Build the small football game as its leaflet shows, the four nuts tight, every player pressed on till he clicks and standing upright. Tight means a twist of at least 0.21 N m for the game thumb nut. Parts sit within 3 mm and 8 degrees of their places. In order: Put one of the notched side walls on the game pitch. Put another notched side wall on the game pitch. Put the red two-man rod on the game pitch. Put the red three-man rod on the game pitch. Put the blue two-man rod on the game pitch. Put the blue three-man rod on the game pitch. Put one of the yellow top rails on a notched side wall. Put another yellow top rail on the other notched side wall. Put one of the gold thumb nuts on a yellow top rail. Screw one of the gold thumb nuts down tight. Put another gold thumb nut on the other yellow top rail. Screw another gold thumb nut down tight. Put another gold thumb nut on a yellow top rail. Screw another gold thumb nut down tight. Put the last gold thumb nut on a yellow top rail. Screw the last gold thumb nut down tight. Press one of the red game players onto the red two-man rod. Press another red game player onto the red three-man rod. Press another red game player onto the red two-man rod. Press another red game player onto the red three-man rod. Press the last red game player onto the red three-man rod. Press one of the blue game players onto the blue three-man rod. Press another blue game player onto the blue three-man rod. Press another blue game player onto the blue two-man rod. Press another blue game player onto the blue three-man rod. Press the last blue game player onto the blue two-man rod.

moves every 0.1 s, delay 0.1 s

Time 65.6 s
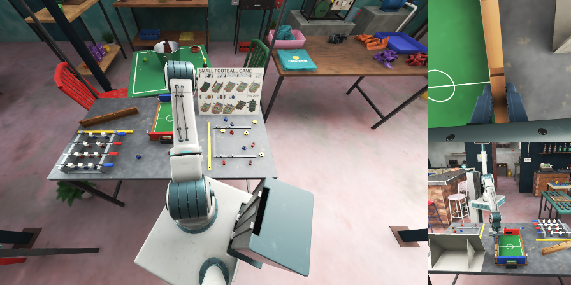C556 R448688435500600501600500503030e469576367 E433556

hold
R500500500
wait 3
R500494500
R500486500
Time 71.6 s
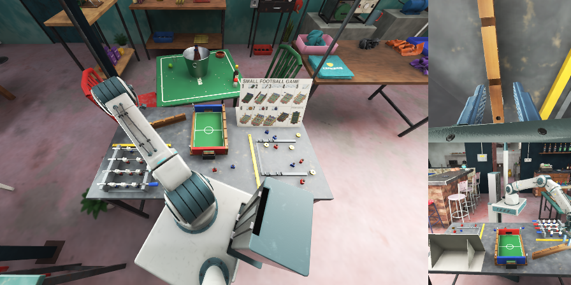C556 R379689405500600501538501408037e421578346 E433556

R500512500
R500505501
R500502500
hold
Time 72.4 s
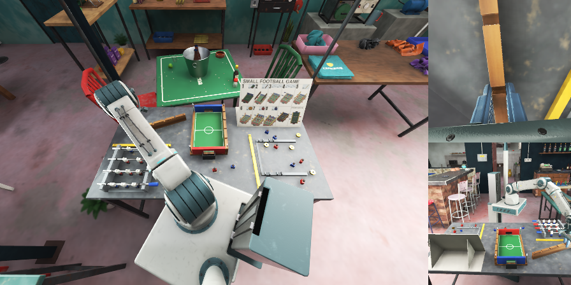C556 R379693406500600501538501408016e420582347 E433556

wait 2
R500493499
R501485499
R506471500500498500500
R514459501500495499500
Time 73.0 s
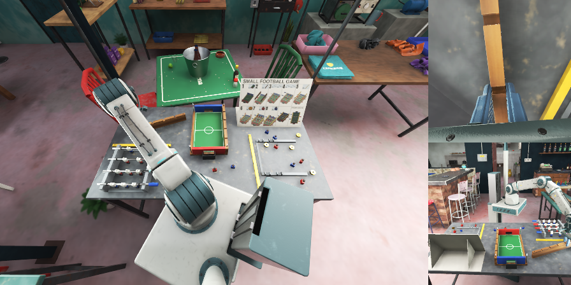C556 R379690405499600501538501408016e421580347 E433556

R531451501500488499500
R549450501500481499500
R563452501500476499500
R568455501500475499500
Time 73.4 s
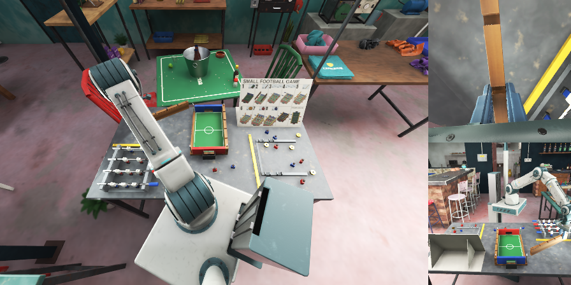C556 R393671406499600501556501417016e430563345 E433556

R569467500500474499500e550461497
R570479501500473498500
R571491502500473498500
R569496502500474499500
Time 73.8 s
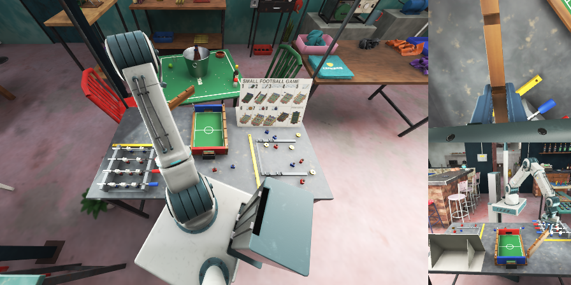C556 R421659407499600501583501444016e450547344 E433556

R569499501500474499500
R569499501500474499500
R568499501500475499500
R564500501501477499500
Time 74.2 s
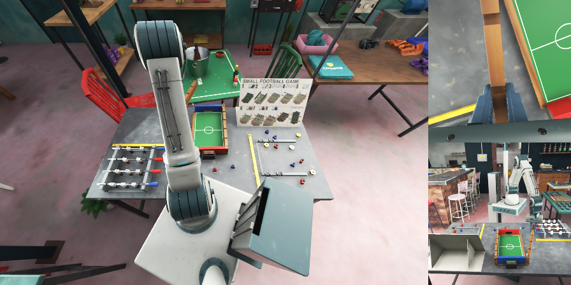C556 R449659407500600500598500478016e467542344 E433556

R549506501501482499500
R533512501501488499500e524505506
R515516501501494500500e515508508
R506515500501498500500e506507507
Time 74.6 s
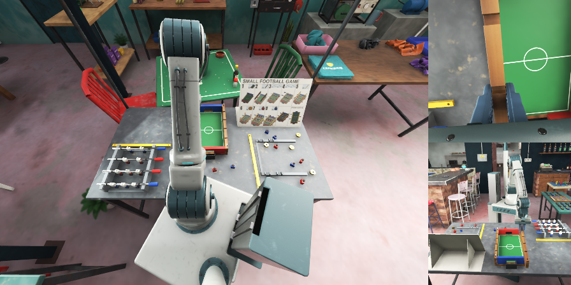C556 R467662408500600500600500501016e480541346 E433556

R501509499e499504504
Re499501501
hold
R500499500501499501500
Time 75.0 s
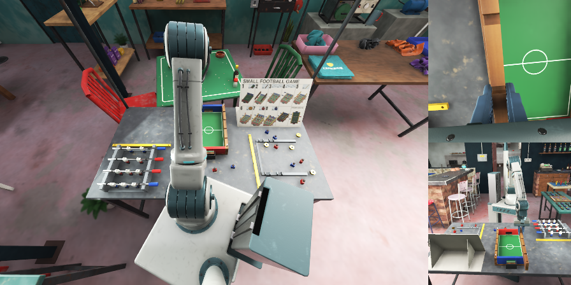C556 R468666408500600500600500502016e482543348 E433556

hold
hold
hold
R497500503
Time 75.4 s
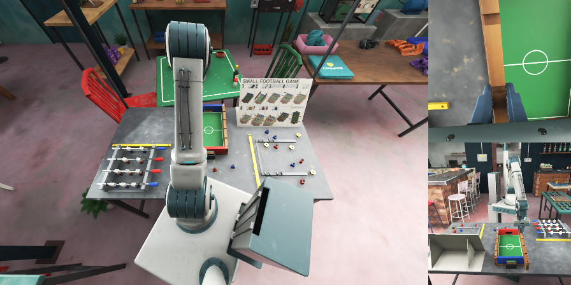C556 R468666408500600501600500503016e482543348 E433556

R495501505500500500500
R490504508499500500500
R488505511498500500500
R489504510
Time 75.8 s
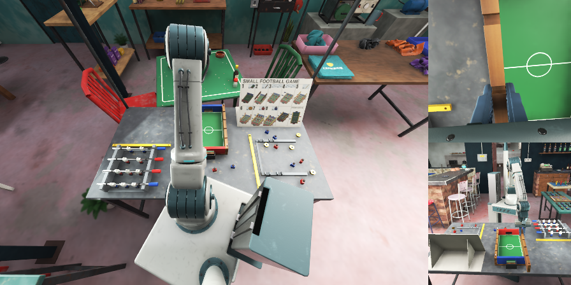C556 R465667410500600499600500503016e481545349 E433556

R491503507499499500500
R494503504
R495505502
R497505500
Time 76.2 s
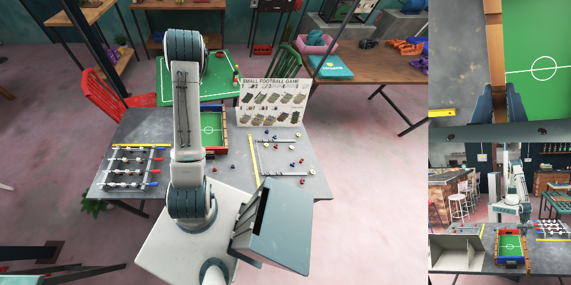C556 R463669413501600497600499501016e479549352 E433556

R496505499
hold
R497501500
hold
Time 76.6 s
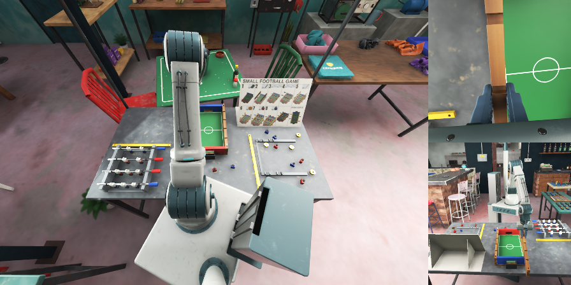C556 R463670413501600497600500501017e478550353 E433556

hold
R498504500
R498509500
R498516500
R497520500
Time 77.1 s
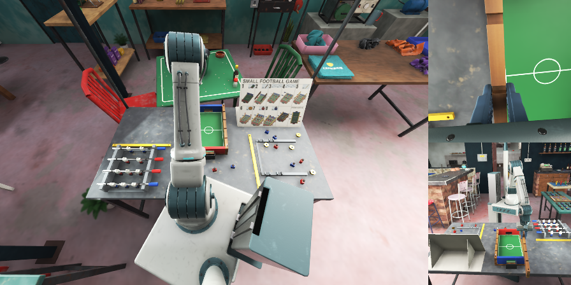C556 R463673413500600497600500501017e478551354 E433556

R497524499
R498525500
R499525500
R499524500
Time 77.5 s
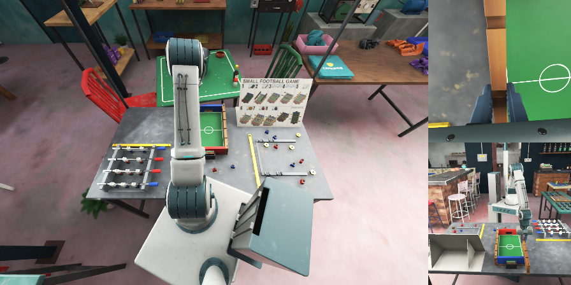C556 R463682413500600498600500502017e478555358 E433556

R498520499
R498515499498498500517
R498514499
hold
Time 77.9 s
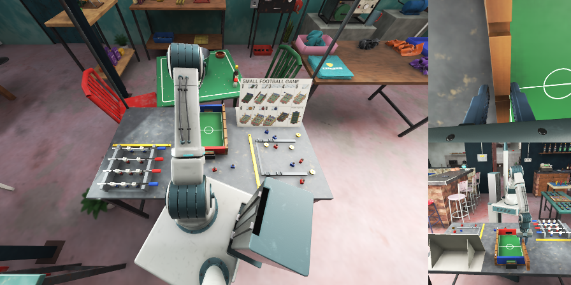C556 R463688413500600497600500502034e477559361 E433556

hold
hold
hold
hold
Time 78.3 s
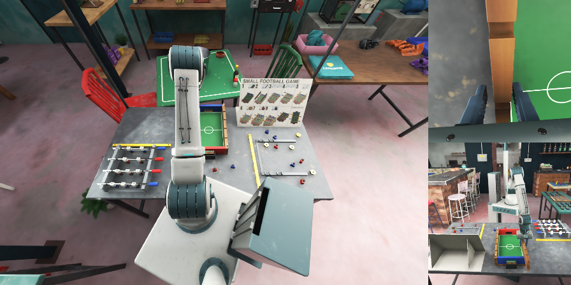C556 R462689413500600496600500503034e477562361 E433556

hold
hold
hold
R500496501501500500500
R500491502
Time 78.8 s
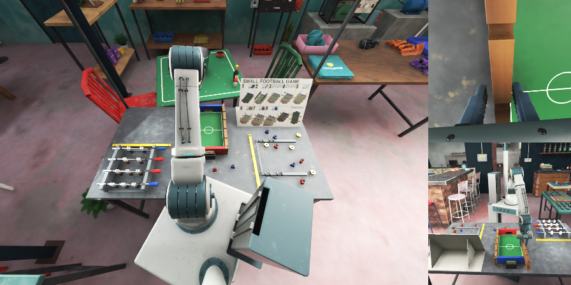C556 R463689413500600496600500503034e477562361 E433556

R500483505503500501500
R501479509504501501500
R502476512506501501500
R501476515507501500500
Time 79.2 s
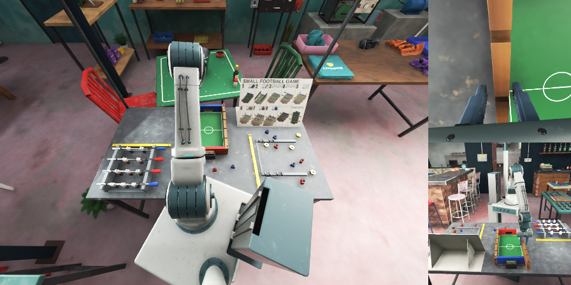C556 R463683415499600500600501503034e478558359 E433556

R501476518508501500500
R501477521509502501500
R502478524511502501500
R503479527512502501500
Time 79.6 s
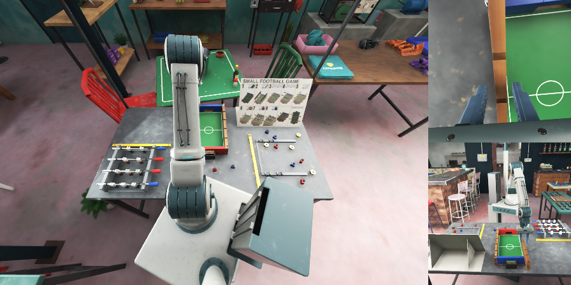C556 R463674422498599511600501501034e478552355 E433556

R502479530513502501500
R503481531514502501500
R502485526512502501500
R501489518509501501500
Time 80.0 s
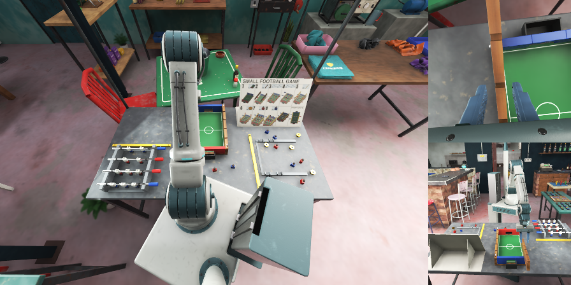C556 R464665433498596528600503499034e478549353 E433556

R500494509
hold
hold
hold
